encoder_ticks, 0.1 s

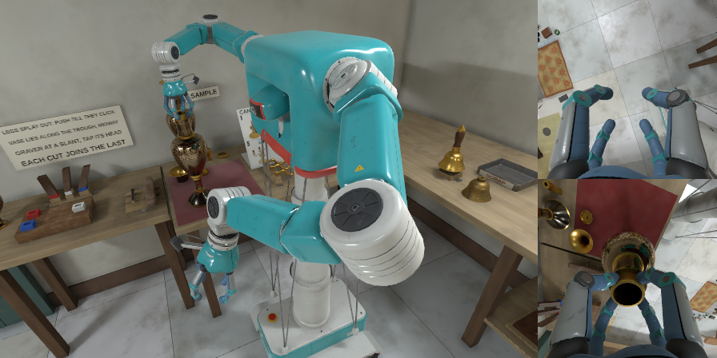R joints 69 96 -66 130 99 -82 -13, 330 -373 386, 1 -1 -100, 44 90 0, 36, tips 0 -24 122, 25 0 121, 0 26 122, -25 0 122. L joints 49 68 -74 126 -135 69 14, 392 283 205, 34 -1 -94, 42 -90 16, 56, tips 0 35 123, 34 0 123, 0 -34 123, -34 0 123. Torso joints 596. Base. Camera 391 737 735, -27 -80 -53, -92 37 -9
2830,3144,1299,3532,3177,1119,1896,36,0,-24,122,25,0,121,0,26,122,-25,0,122,2602,2820,1204,3484,512,2830,2203,56,0,35,123,34,0,123,0,-34,123,-34,0,123,596,0,0,2048

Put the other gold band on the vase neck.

2823,3139,1299,3528,3174,1124,2173,22,0,5,103,-17,0,89,0,-17,89,17,0,90,2603,2819,1204,3482,514,2830,2202,56,0,35,123,34,0,123,0,-34,123,-34,0,123,596,0,0,2048
